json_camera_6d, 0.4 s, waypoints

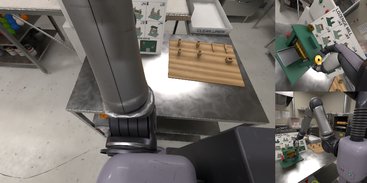R -73 -220 598, 0 50 87, -23 -84 49, 37, tips 13 15 104, 20 64 105, 5 64 105, -8 34 55. Base. Head -86 60. Camera 572, 0 -50 -87
{"arm": {"position": [-0.073, -0.220, 0.598], "rotation": [-0.974, 0.196, -0.115, -0.228, -0.844, 0.486], "gripper": 0.037, "thumb": [0.013, 0.015, 0.104], "index": [0.020, 0.064, 0.105], "middle": [0.005, 0.064, 0.105], "ring": [-0.008, 0.034, 0.055]}, "base": [0.000, 0.000, 0.000], "head": [-1.498, 1.048]}

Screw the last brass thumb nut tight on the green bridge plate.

{"arm": {"position": [-0.074, -0.220, 0.598], "rotation": [-0.904, 0.369, -0.215, -0.427, -0.782, 0.453], "gripper": 0.036, "thumb": [0.012, 0.015, 0.104], "index": [0.020, 0.063, 0.105], "middle": [0.005, 0.064, 0.105], "ring": [-0.008, 0.034, 0.056]}, "base": [0.001, 0.000, 0.000], "head": [-1.498, 1.047]}
